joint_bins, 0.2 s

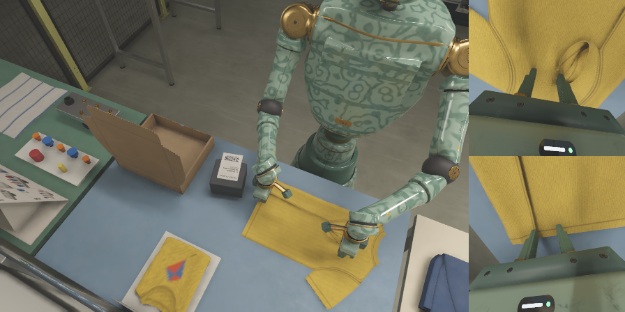R joints 29 5 -21 82 144 138 59, 452 -163 25, -9 1 -100, 100 -1 -9, 36. L joints 50 15 -54 66 76 -106 -20, 523 144 24, 2 1 -100, -100 1 -2, 41. Torso joints 406. Base. Camera 961 -14 1060, -49 -26 -83, -44 90 -3

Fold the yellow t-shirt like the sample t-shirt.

128 124 132 127 125 118 131 84 135 120 128 107 122 138 115 94 128 128 128 128
